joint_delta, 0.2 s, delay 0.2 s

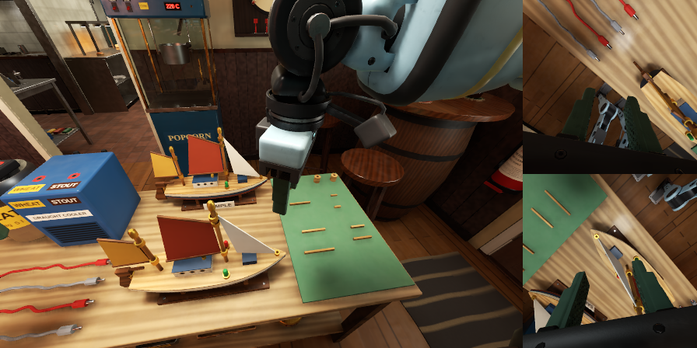R joints 146 28 -93 110 -60 91 -158, 392 -78 374, 0 1 -100, -86 50 0, 50. L joints 136 76 -90 114 104 -107 -110, 404 401 327, 0 0 -100, 50 -87 0, 34. Torso joints 426. Base. Head -8 39. Camera 188 -12 585, 77 -10 -63, -13 -99 0

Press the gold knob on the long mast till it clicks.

R504535506527505512495500 E500500
